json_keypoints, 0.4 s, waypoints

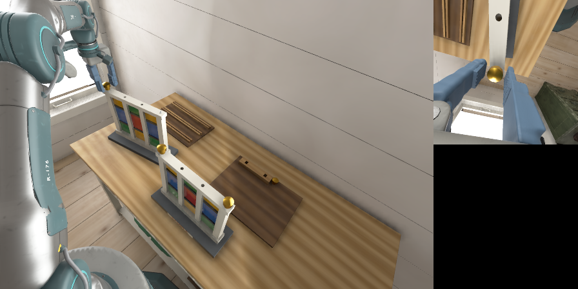R 499 517 1016, 1 0 -100, -100 8 -1, 38. Base. Camera 141 -202 1500, 60 32 -73, 56 -82 11
{"arm": {"points": [498.2, 516.4, 1135.6, 527.9, 514.4, 1015.8, 470.6, 519.3, 1015.3]}, "base": [0.0, 0.0, 0.000]}

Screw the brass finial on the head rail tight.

{"arm": {"points": [506.5, 500.7, 1136.0, 525.1, 523.7, 1016.2, 489.4, 478.6, 1015.8]}}
